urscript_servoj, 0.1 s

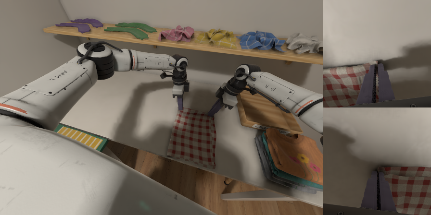R joints 82 10 -90 47 -84 81 -62, 587 -71 801, -7 17 -98, -99 -13 5, 3. L joints 89 20 -105 64 -75 71 -43, 565 97 802, -3 -18 -98, 99 11 -5, 6. Torso joints 313. Base. Head 24 49. Camera 141 31 1278, 60 26 -76, 41 -91 0
servoj([1.4262, 0.1818, -1.5738, 0.8212, -1.4728, 1.4102, -1.0760]) # right
rq_move(250) # right
servoj([1.5502, 0.3511, -1.8247, 1.1167, -1.3069, 1.2305, -0.7430]) # left
rq_move(243) # left
set_torso([0.313])
set_base([0.000, 0.000, 0.0000])
set_head([0.4181, 0.8600])

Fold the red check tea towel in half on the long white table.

servoj([1.4370, 0.2121, -1.5792, 0.8888, -1.4967, 1.3770, -1.0320]) # right
rq_move(251) # right
servoj([1.5704, 0.3684, -1.8371, 1.1721, -1.3449, 1.1965, -0.6951]) # left
rq_move(240) # left
set_base([0.000, 0.000, 0.0004])
